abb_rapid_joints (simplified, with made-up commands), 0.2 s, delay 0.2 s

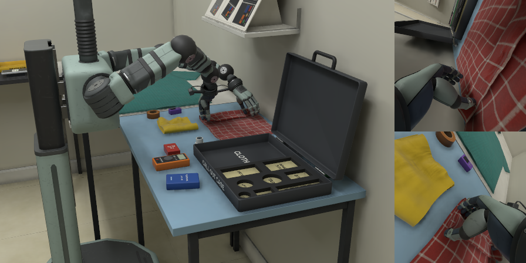R joints 118 -4 48 79 24 -31 -79, 500 78 825, 4 -24 -97, 4 97 -23, 54, tips 13 6 105, 18 73 105, 4 73 105, -11 73 102. L joints 99 7 12 37 -44 -34 -60, 687 71 825, 33 -15 -93, -11 97 -20, 54, tips 12 -6 105, 18 -72 106, 3 -73 106, -11 -74 102. Torso joints 614. Base. Camera -77 -1637 1484, 28 89 -37, 95 -31 -2
T_ROB_R: MoveAbsJ [118.3,-4.3,48.4,78.5,23.6,-31.1,-79.0], v10, fine, tool0;
T_ROB_R: g_MoveTo 54.3;
T_ROB_R: Set_thumb [12.8,5.7,104.6];
T_ROB_R: Set_index [17.7,72.8,105.3];
T_ROB_R: Set_middle [3.5,72.5,105.1];
T_ROB_R: Set_ring [-10.7,73.2,102.0];
T_ROB_L: MoveAbsJ [99.0,6.9,11.9,36.7,-44.0,-34.0,-60.3], v10, fine, tool0;
T_ROB_L: g_MoveTo 54.1;
T_ROB_L: Set_thumb [12.4,-5.9,104.5];
T_ROB_L: Set_index [17.7,-72.5,105.6];
T_ROB_L: Set_middle [3.1,-72.8,105.7];
T_ROB_L: Set_ring [-10.6,-73.5,101.7];
Set_torso [613.9];
Set_base [0.0,0.0,0.0];

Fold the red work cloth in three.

T_ROB_R: MoveAbsJ [119.1,-2.9,47.5,80.0,23.4,-31.2,-79.7], v40, fine, tool0;
T_ROB_R: Set_thumb [12.9,5.8,104.6];
T_ROB_R: Set_index [17.7,72.5,105.3];
T_ROB_R: Set_middle [3.6,71.8,105.0];
T_ROB_R: Set_ring [-10.7,72.6,102.4];
T_ROB_L: MoveAbsJ [99.0,5.9,12.2,36.9,-43.4,-33.2,-60.0], v40, fine, tool0;
T_ROB_L: g_MoveTo 53.7;
T_ROB_L: Set_thumb [12.5,-6.0,104.5];
T_ROB_L: Set_index [17.7,-72.7,105.6];
T_ROB_L: Set_middle [3.2,-72.5,105.6];
Set_base [0.1,0.0,0.0];
